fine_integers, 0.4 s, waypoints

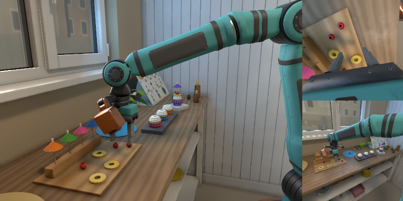R 593 400 77, 0 0 -100, -98 -20 0, 60. Camera 87 903 373, 59 -78 -23, -80 -60 -2
59284,39970,7724,24291,-19873,23,6000

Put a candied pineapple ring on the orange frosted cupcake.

58195,46477,4937,25529,-18379,-34,6000
